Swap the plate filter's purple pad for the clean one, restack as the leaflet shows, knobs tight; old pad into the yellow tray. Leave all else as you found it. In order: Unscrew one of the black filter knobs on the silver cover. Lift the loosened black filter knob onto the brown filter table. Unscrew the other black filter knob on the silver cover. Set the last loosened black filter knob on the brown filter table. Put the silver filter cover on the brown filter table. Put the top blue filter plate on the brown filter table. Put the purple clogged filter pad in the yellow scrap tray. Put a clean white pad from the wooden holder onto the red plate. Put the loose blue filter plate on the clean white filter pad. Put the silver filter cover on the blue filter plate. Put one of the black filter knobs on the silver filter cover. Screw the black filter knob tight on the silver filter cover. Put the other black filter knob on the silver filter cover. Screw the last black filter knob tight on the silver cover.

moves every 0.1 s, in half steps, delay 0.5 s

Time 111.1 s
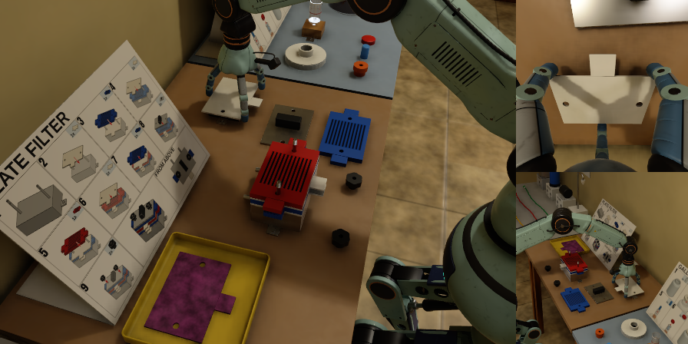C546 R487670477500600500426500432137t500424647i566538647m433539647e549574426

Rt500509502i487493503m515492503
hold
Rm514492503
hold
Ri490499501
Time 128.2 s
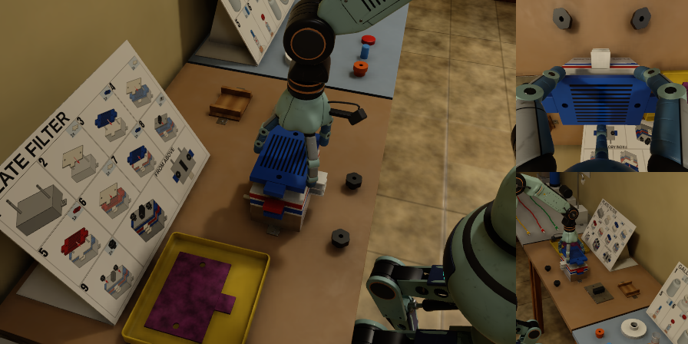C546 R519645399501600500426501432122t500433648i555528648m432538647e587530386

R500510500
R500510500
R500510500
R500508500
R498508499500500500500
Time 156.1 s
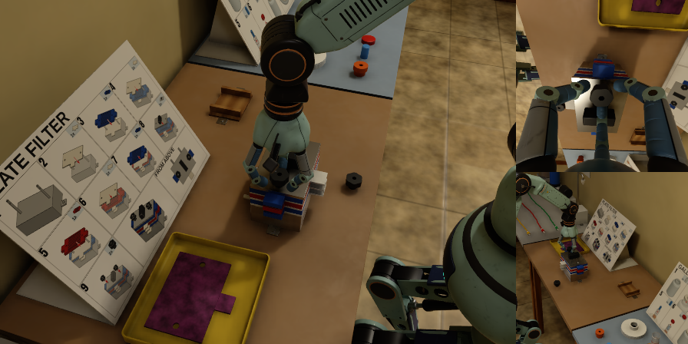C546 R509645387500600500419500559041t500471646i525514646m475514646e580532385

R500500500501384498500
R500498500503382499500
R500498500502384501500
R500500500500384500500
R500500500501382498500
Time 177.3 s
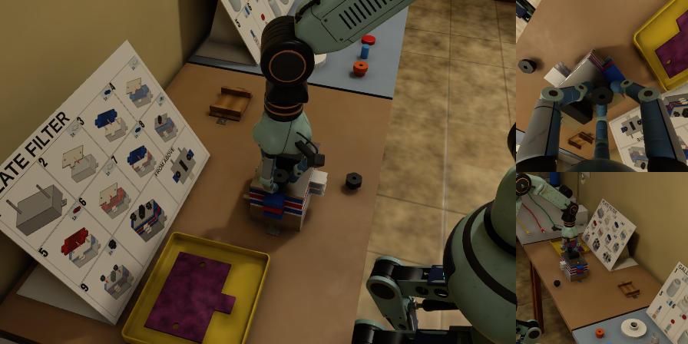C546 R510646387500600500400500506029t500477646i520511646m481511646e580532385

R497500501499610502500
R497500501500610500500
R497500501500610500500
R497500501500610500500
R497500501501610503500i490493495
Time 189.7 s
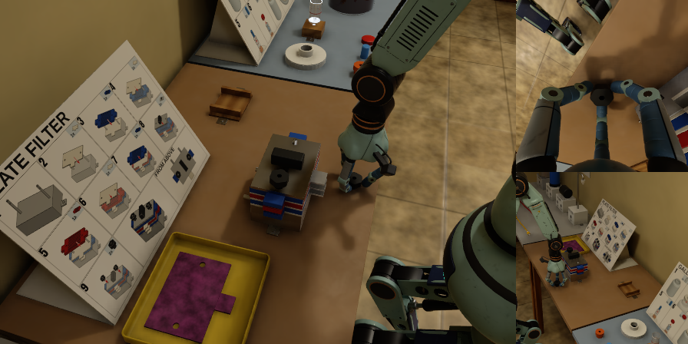C546 R550672410500600500402500518032t500476646i520512647m478512646e584532391

R500486500
R500494500
hold
hold
R500482500
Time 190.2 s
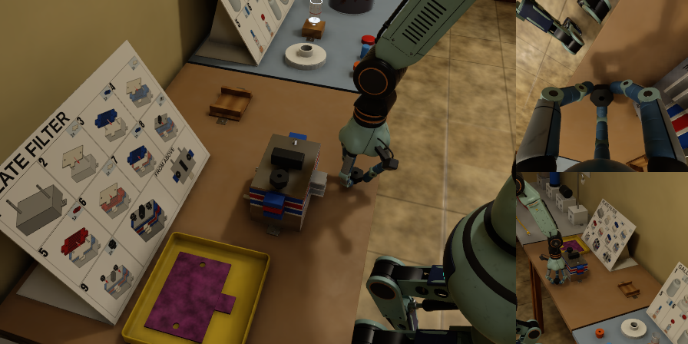C546 R550668410500600500402500518030t500477646i519511646m479512646e589530389

R500458500
R502434501
R500416500
R493412502501492498500
R484420503501476498500
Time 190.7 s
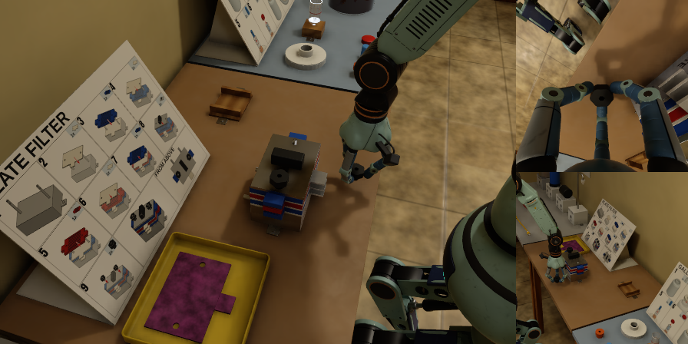C546 R550666410500600500402500518030t500477646i519511646m479512646e591529388

R475446504501444498500
R468476506501414498500
R463492508499402497500
R459498508498402499500
R459500508500400500500
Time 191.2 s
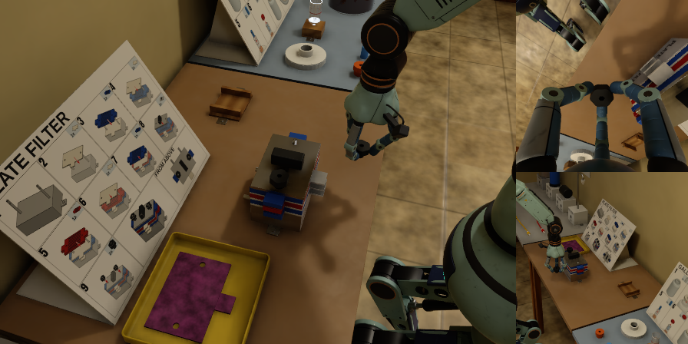C546 R550647410500600500401500516030t500477646i519511646m479512646e606526379

R459500508502400501500i487494494m512492494
R459500508500400500500
R459500507500402500500
R459500507500402500500
R459500508500400500500
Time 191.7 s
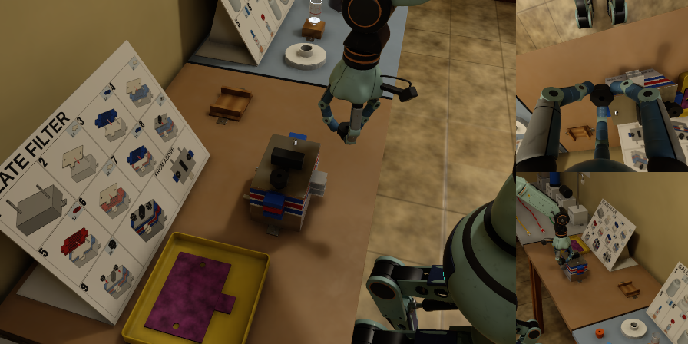C546 R541639412500600500418500443030t500478646i519511646m479512646e604526381

R459500508500400500500
R461502507500404500500
R466502507502412501500
R471502504501428503500
R482510502499458502500
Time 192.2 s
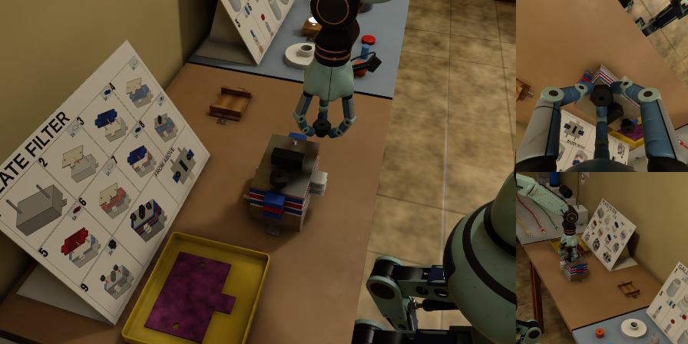C546 R529639414501600500499500400030t500477646i519511646m479511646e595528385

R495518502
R499514502t500508497i490495496m510494496
Rt500506498i492496497m508495497
hold
hold
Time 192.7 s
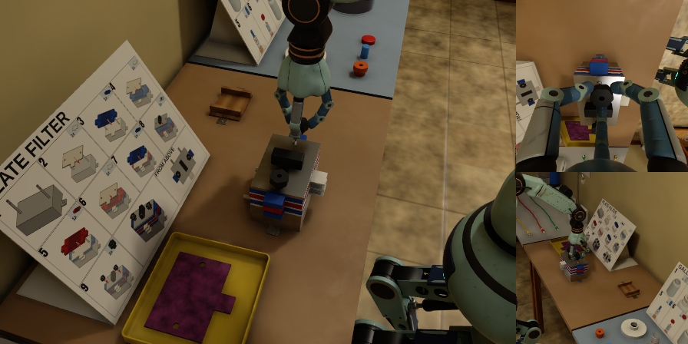C546 R519640416500600500574500433030t500477646i519512646m479511646e587530388

R501502498m509495496
R501506498
R501510498
R500510500
R500510500
R500508500
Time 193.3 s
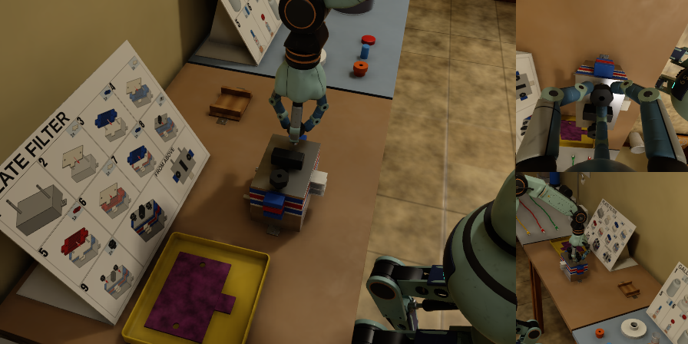C546 R518642416500600500578500438030t500477646i519512646m479512646e585531389

R500506500
hold
Rt500508497i491495496m510494496
Rt500509496i489494495m512494495
Rt500510496i488493495m513493495
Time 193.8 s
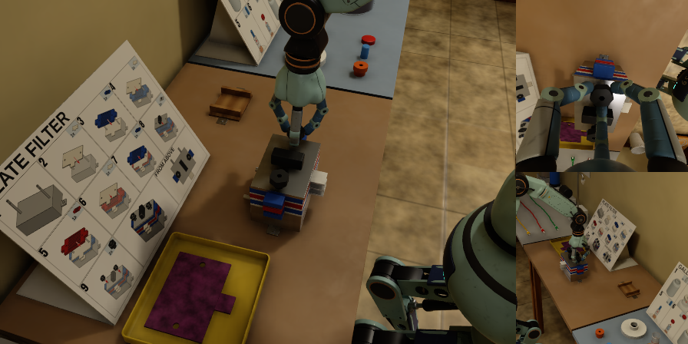C546 R518645416500600500578500438030t500477646i519512646m479512646e584531389

Rm513493494
hold
R500502500500526500500
R500502500500572500500
R500502500500604500500
R500502500500616500500
R500502500500616500500
R500502500500616500500
R497502501499616502500
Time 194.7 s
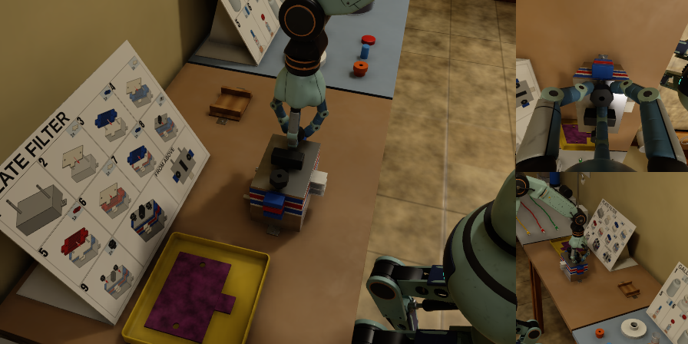C546 R518645416500600500568500427030t500478646i519511646m479512645e584532389

R497502501499618502500i487495494m511491495
R499500502500616500500
R497502501500616500500
R497502501499616502500
R499500502499616502500
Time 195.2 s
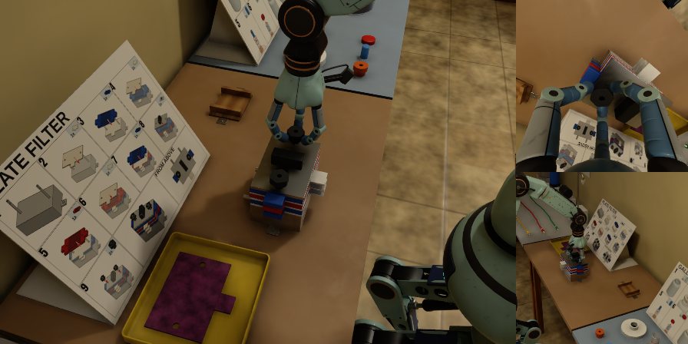C546 R518645416500600500468500405029t500478646i520511646m480512645e584532389

R499502502500616500500
R499502504500618500500
R499500504499616502500
R499502504499616502500i486496495m510492495
R499502502500618500500
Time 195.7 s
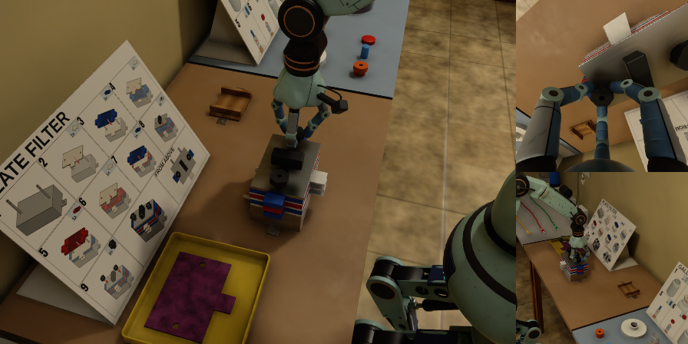C546 R518645416500600500401500486029t500477646i520511646m480512645e583532389

R499502502500616500500
R501502503502616501500
R501502503502616501500
R501502503499616502500
R501502503499618502500
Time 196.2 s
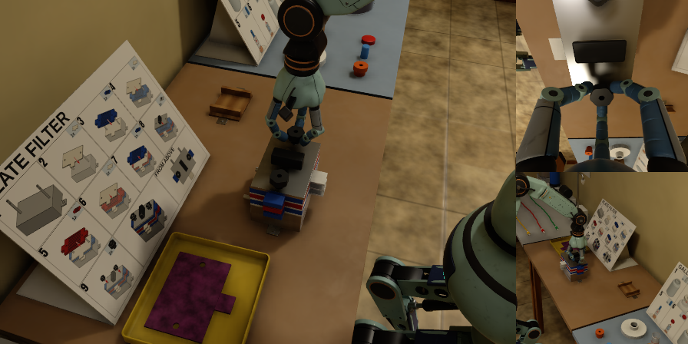C546 R518645416500600500443500582029t500477646i520511646m480511645e583532390

R501502503500616500500
R501502503500616500500
R501502503500616500500
R502502501500616500500
R500502500500592500500t500511495i489494495
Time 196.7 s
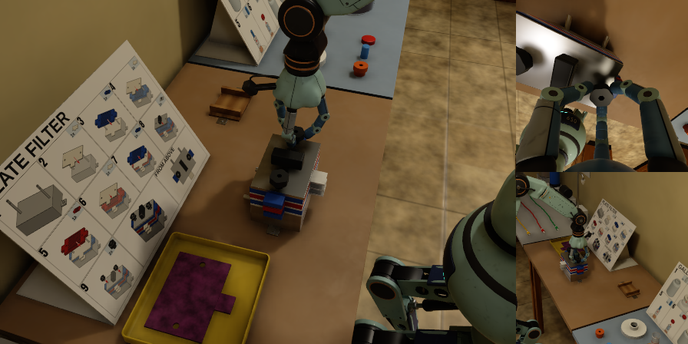C546 R518646416500600500547500588029t500477646i519511646m480511645e583532390

R500502500500544500500
hold
hold
R499500502502496501500t500508497i492495496m508494496
R499500502502490501500t500503499i497498499m503498499
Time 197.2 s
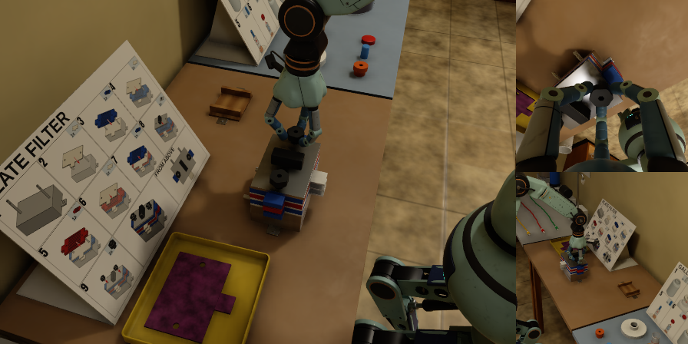C546 R518646416500600500600500501029t500477646i518512646m479511646e583532390

R500502500500476500500t500499500i501500500m499500500
R500502500501458498500t500497500i503501500m498502500
R500500500501426498500t500497500i503501500m498502500
R500500500500396500500
R500500500500386500500i503501500
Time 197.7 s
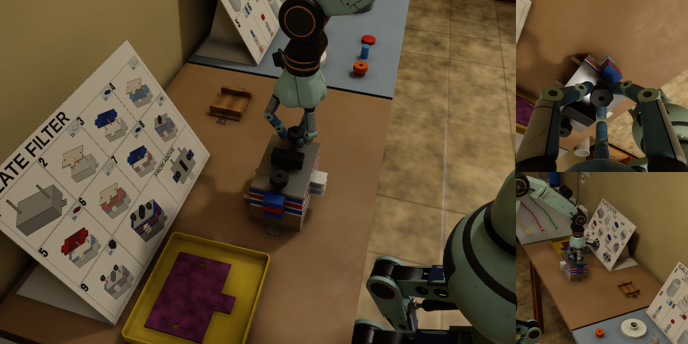C546 R518646416500600500600500492030t500477646i518512646m479511646e584532389

R500500500501386498500t500499500i503501500
R500500500501384498500t500498500
R500500500500384500500m499501501
R500498500498382499500
R499498502501384498500
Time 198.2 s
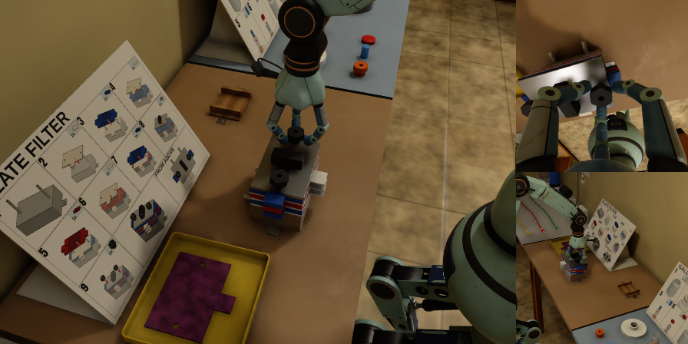C546 R518646416500600500583500555037t500473646i521513646m476513646e583532389

R499500502501384498500i501500500
R500500500500384500500
R500500500500382500500
R500500500501384498500
R500500500501384498500
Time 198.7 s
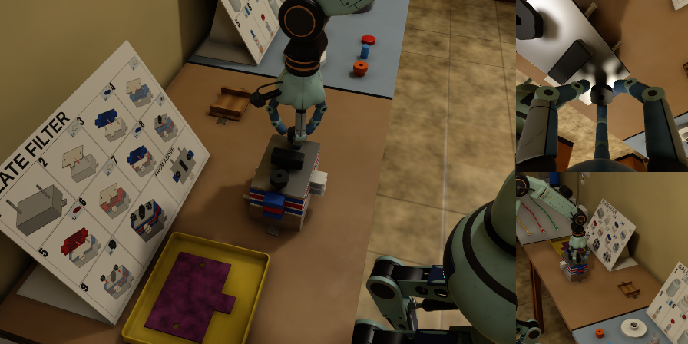C546 R518645416500600500487500599041t500471646i524514646m475514647e584532389

R500500500501382498500
R500500500501382498500
R500500500501384498500
R500498500500384500500
R500498500500384500500
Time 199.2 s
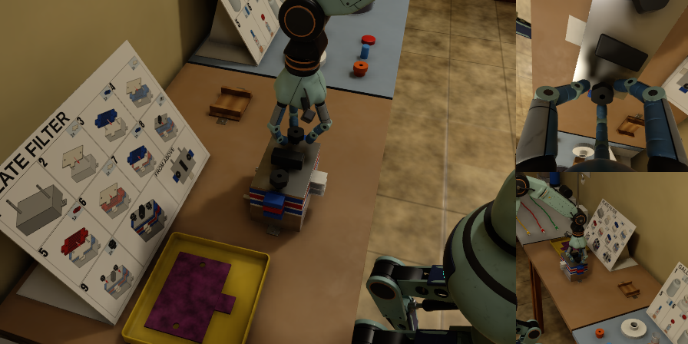C546 R518645416500600500405500532041t500471646i525514646m475514647e584532389

R500500500501382498500
R498500499501382498500
R500500500501382498500
R501500498501390498500t500504501i496498501m505498500
R501500498500416500500
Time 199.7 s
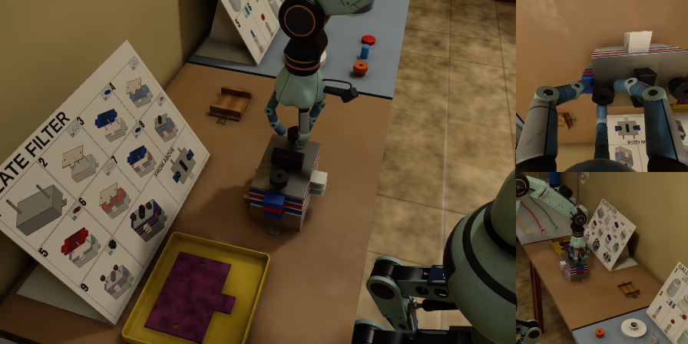C546 R518645416500600500430500429041t500471646i525514646m475514647e584532389

R500500500500448500500t500504500i496498500m505498500
R501500503500478500500t500506500i495497500m505497500
R500500500500498500500t500506500i495497500m501500500
R500500500500514500500i499499499
R500500500500524500500t500503499i495497498m506497498
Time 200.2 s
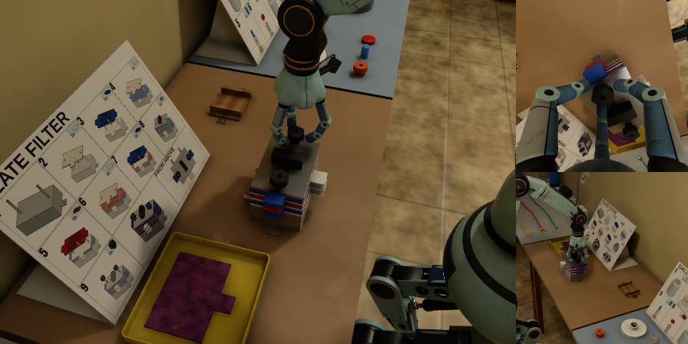C546 R518645416500600500529500404038t500473647i524514647m477513647e583532389

R500500500500536500500t500506496i490495495m511493495
R500500500500552500500t500507496i488494495m512491494
R500500500500576500500t500508496
R500500500499596502500i488495495
R500500500499606502500i487495495m511492495
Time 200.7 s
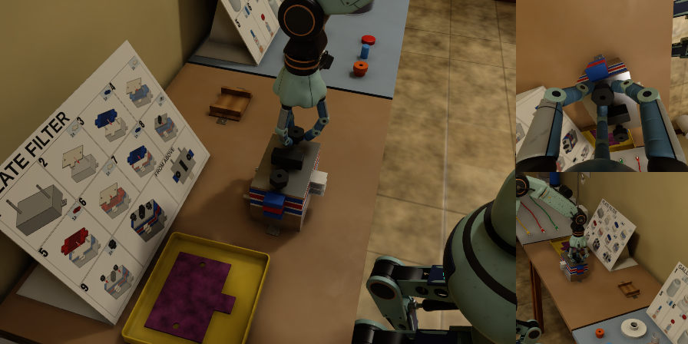C546 R518645416500600500537500407031t500478648i521512647m478513647e584532389

R500498500500608500500t500509496i485495494m512491494
R499500502500608500500t500510495i484494493m514490493
R499500502499608502500
R499498502499610502500t500510496
R499498502500610500500i483494493m513490493
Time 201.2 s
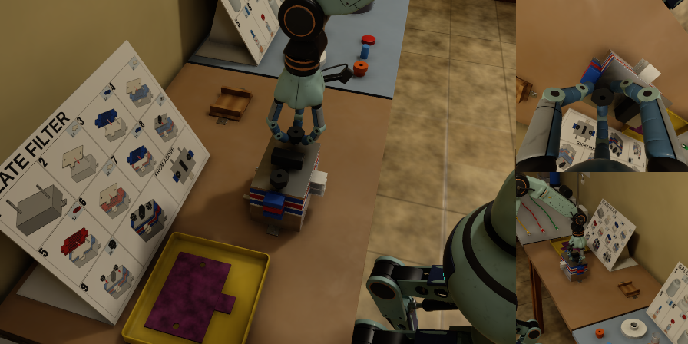C546 R518645416500600500470500405029t500479646i521511647m480512647e584532389

R497500501500608500500
R499500502500608500500
R499498502501608503500
R499500502501608503500
R499500502500608500500
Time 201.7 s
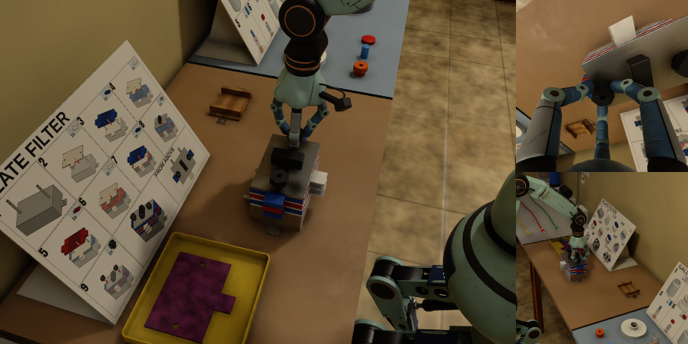C546 R518645416500600500403500477029t500479646i521511647m481512647e584532389

R499498504500610500500t500511495i484496493
R501500504499608502500
R501500503499608502500
R501498503500608500500
R501500503500608500500
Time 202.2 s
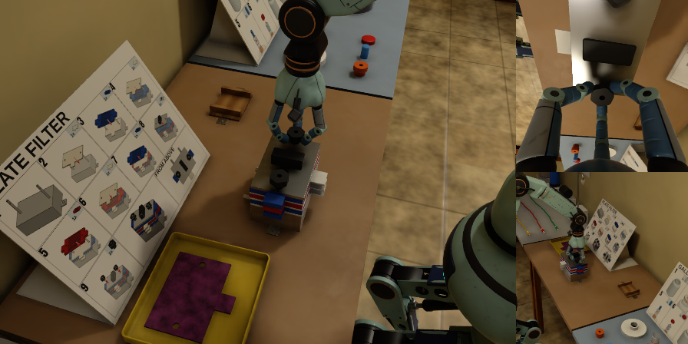C546 R518645416500600500430500572029t500478646i520510647m480511646e584532389

R501500503502608501500
R501498503502610501500
R501500503500610500500
R501500503499608502500
R502498501499608502500
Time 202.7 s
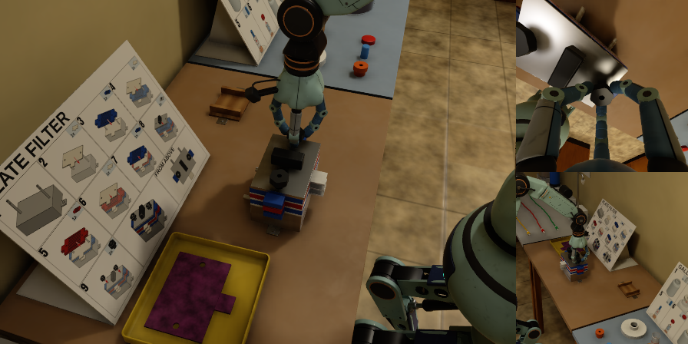C546 R518645416500600500525500597029t500478646i519511646m480510646e583532390

R502498501500602500500t500512495i487494494
R500500500500562500500
R500500500502520501500
hold
R500498500500500500500
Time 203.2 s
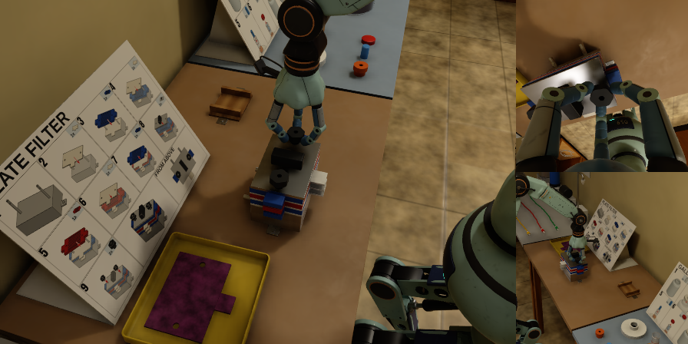C546 R518646416500600500596500528029t500478646i518511646m479510646e583532390

hold
Rt500509497i490495496m511494496
R500500500500496500500t500503499i496498499m504498499
R499500502500492500500t500499500i501501500m499500500
R502500501501478498500t500497500i503501500m497501500
R500500500501458498500t500495500i504502500m497502500
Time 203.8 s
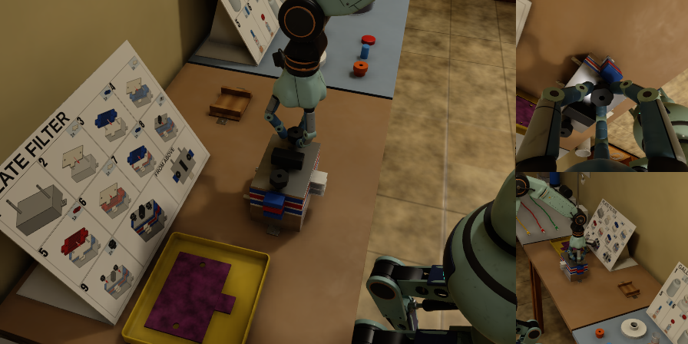C546 R518646416500600500599500490029t500478646i519511646m479510647e584532389

R500500500500426500500
R500500500500396500500
R500500500500384500500i502501500m499501500
R500500500500384500500t500499500
R500500500501384498500m500501500
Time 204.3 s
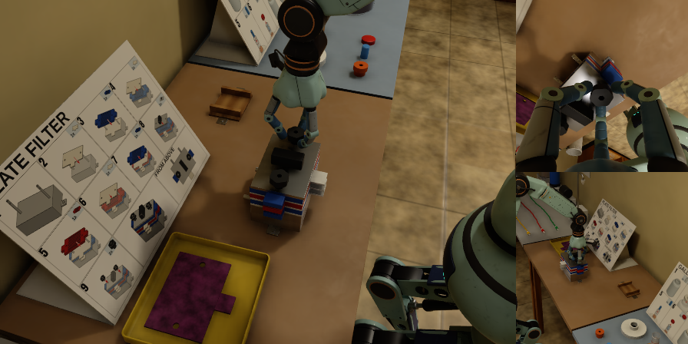C546 R518645416500600500600500503034t500475647i520513647m477511647e583532389

R500500500501384498500i501500500
R500500500500382500500
R502500501498384499500
R500498500501384498500
R498500499501384498500
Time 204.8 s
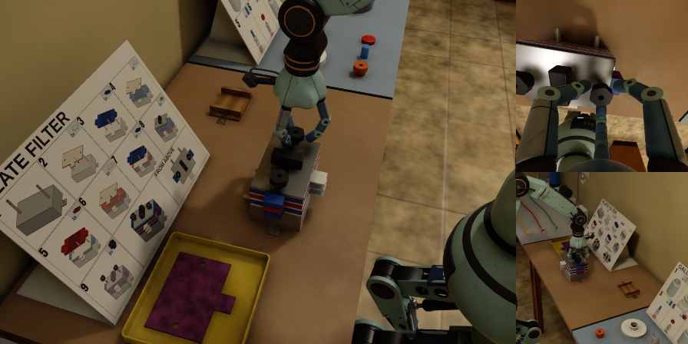C546 R518645416500600500552500585040t500472647i524514647m475513647e584532389

R500500500500384500500
R502500501500384500500
R500500500501384498500
R498500499501384498500
R500500500501384498500
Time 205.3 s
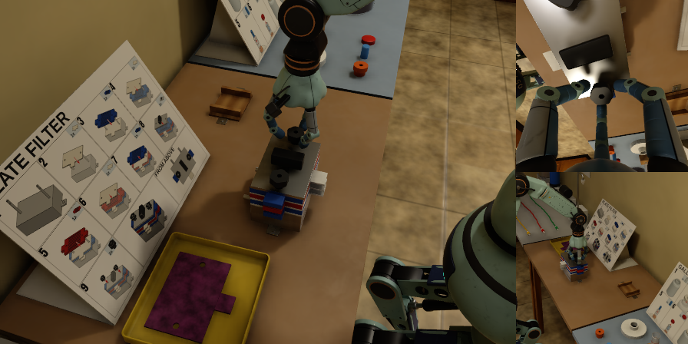C546 R518645416500600500445500584041t500472647i525514647m475514647e584532389

R502500501500382500500
R500500500500382500500
R500498500501382498500
R500498500501382498500
R500500500501382498500
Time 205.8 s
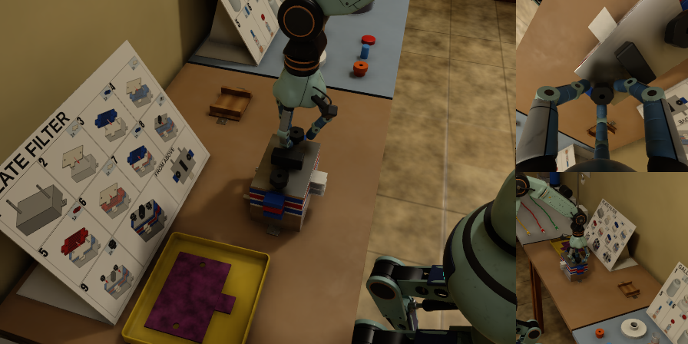C546 R518645416500600500401500489041t500472647i525514647m475514647e583532389

R500500500500384500500
R500500500500388500500t500505500i495497500m506497499
R500500500500416500500
R500500500501448498500t500505500
Rt500505500i495497500m501500500
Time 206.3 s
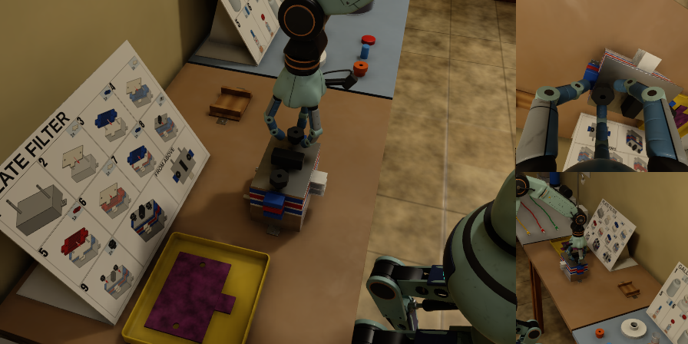C546 R518645416500600500467500406041t500472647i525514647m475514647e584532389

R500500500500500500500t500505500i499499500m500501500
R500500500499514502500t500501500i498498499m503500499
R500500500500524500500t500504498i493495496m508496497
R500502500500536500500t500507496i488493494m512493495
R500500500500550500500i488495495
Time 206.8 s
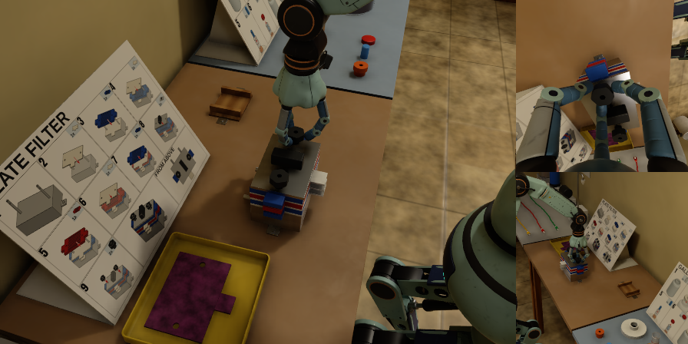C546 R518645416501600500543500410032t500477647i521512647m478511647e583532389

R500500500500576500500m510493496
R500500500500598500500
R500500500499606502500t500507497i487496495m510492495
R499500502499606502500t500509496i486495494m512491494
R499500502500608500500t500510496i484495493m513490493
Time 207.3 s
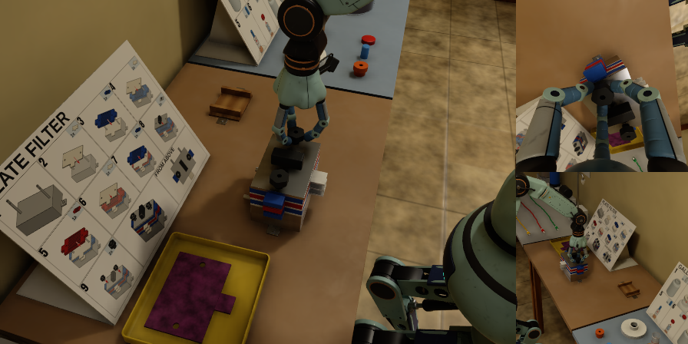C546 R518645416500600500521500402029t500478646i520510646m480512646e583532389

R497500501500608500500i484494493
R497500501500608500500
R499500502500608500500
R499500502502608501500
R499500502501610503500
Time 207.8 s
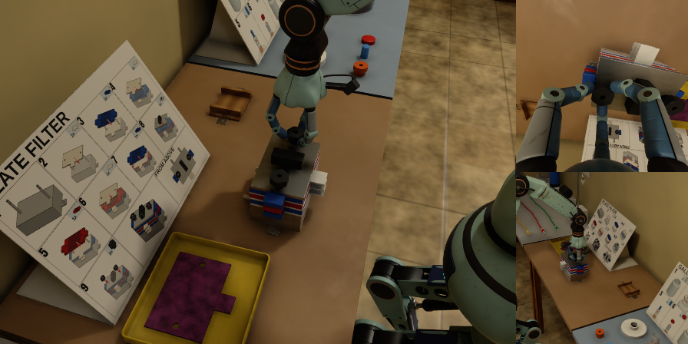C546 R518645416500600500434500425029t500479646i520511646m480512646e584532389

R499500504499608502500
R499500504500606500500
R499500504500608500500i483496493m512491494
R499500502499608502500
R501500503501608503500
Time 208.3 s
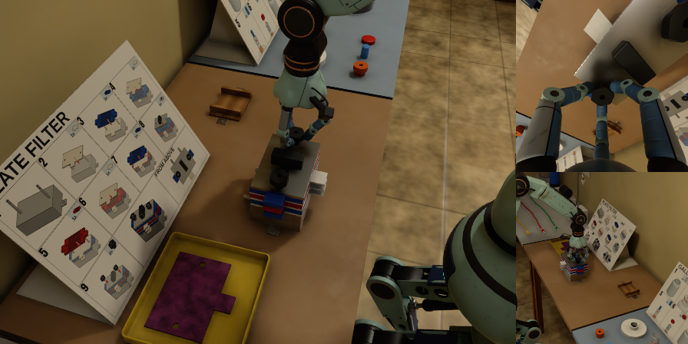C546 R518645416500600500402500518029t500478646i520511646m480511646e583532389

R501500503500608500500
R501500503500608500500
R501500503500608500500
R501500503500606500500
R501500503500606500500i485496494
